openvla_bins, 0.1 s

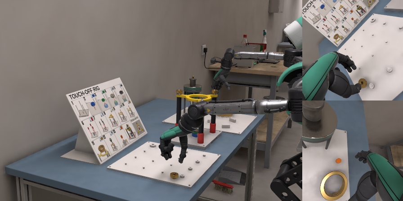R 395 -47 2158, 15 99 -5, -44 11 89, 96, tips 15 -25 116, 21 119 116, 4 120 117, -12 120 114, -28 115 94. L 82 200 1345, -1 97 24, 77 16 -62, 38, tips 15 -20 125, 24 -73 125, 6 -73 125, -10 -41 66, -22 -39 59. Base. Camera 587, 1 -97 -24

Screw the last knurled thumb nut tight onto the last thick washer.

128 128 128 128 128 128 255 128 128 128 128 128 128 128 128 128 128 128 128 128 128 128 128 128 127 128 128 128 100 128 128 128 128 128 128 128 128 128 128 128 128 128 128 128 128 128 128
